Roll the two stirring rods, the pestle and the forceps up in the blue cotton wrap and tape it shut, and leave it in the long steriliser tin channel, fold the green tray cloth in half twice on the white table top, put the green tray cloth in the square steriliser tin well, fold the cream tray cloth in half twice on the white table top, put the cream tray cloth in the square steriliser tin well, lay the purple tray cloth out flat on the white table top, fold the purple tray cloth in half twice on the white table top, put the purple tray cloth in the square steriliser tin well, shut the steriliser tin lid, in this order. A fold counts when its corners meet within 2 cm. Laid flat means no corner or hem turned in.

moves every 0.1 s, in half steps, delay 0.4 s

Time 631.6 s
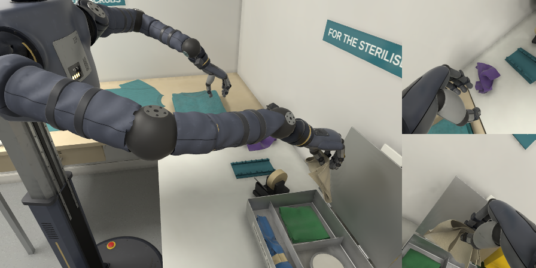C534 R583616395535594506592465516001t515536626i522552626m503552626r487547622l472549609e477561347 L514621512500600500401500488041t516481624i521425625m503425625r487424621l473422609e427556559

R500502500 L498502498
R500512500e502504502 L500512500e502506500
R500526500e502518502 L500526500e502522500
R500538500e500534502 L500538500e502534500
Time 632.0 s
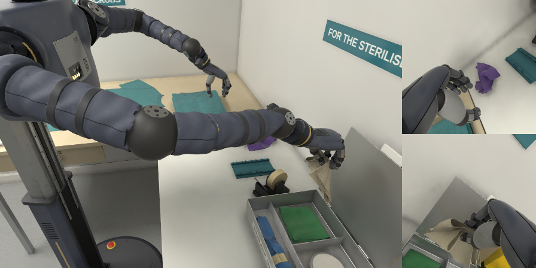C534 R583616395535594506592465516001t515536626i522552626m503552626r487547622l472549609e477561347 L514621512500600500401500489041t516481624i521425625m503425625r487424621l473422609e427556559

R500542500e500540504 L500544500e502538500
R500540500e500538504 L500540500e502536500
R500534500e500534502 L500534500e500534500
R498530500e500532500 L500530500e500532500
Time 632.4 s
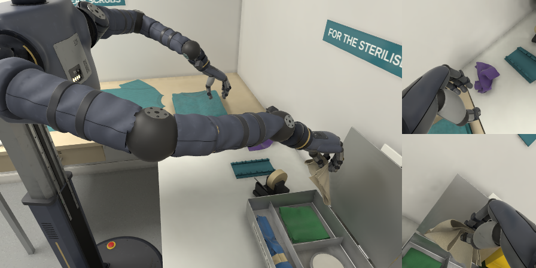C534 R583619395535594506592465516001t515536626i522552626m503552626r487547622l472549609e477563348 L514624512500600500401500489041t516481624i521425625m503425625r487424621l473422609e427558559

R498526500e502530498 L498528500e500530500
R500532498e502532500 L500532500e500534500
R500534500e500534500 L500534500e500536500
R500536500e500536502 L500536498e500534500
